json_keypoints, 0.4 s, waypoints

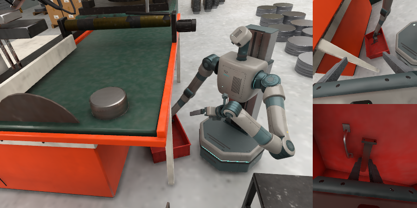R 384 -598 22, 47 -14 -87, 28 96 0, 25. L 527 78 803, -4 -77 -63, -84 36 -40, 128. Camera 1271 695 1612, -45 -66 -60, -79 61 -8
{"right": {"points": [327.8, -582.0, 127.0, 378.0, -620.0, 22.4, 390.5, -576.8, 22.3]}, "left": {"points": [531.6, 171.0, 878.8, 464.8, 105.0, 773.7, 589.8, 51.3, 832.2]}}

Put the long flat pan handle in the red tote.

{"right": {"points": [328.4, -582.2, 126.6, 374.9, -630.2, 21.5, 393.1, -565.8, 21.4]}, "left": {"points": [531.7, 171.7, 878.7, 465.0, 105.6, 773.5, 589.9, 52.0, 832.1]}}
